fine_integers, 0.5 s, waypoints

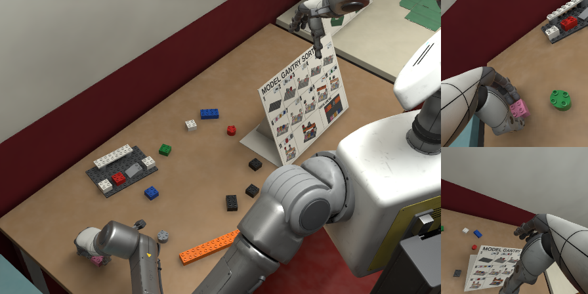R 560 -53 500, 0 0 -100, 100 0 0, 104, tips 9 -10 133, 25 112 135, 7 113 135, -11 113 131. L 400 580 27, 0 -1 -100, -83 -56 0, 35, tips 14 -26 134, 25 -77 135, 7 -76 135, -11 -44 71. Base. Camera -386 624 1306, 61 -30 -74, -37 -93 7
56004,-5341,50030,22213,22216,-49,10370,876,-995,13308,2490,11223,13493,654,11267,13535,-1139,11306,13135,40021,58011,2727,27675,-14749,30,3451,1449,-2576,13412,2522,-7665,13538,679,-7629,13521,-1080,-4366,7146,0,0,0

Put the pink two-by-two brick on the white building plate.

55947,-5356,50046,22216,22222,-57,10370,877,-993,13308,2491,11221,13493,655,11266,13535,-1140,11305,13136,39970,58017,2214,27692,-14767,50,1280,1624,-4348,12987,2486,-6637,13365,632,-6595,13304,-1080,-4366,6946,1,2,4
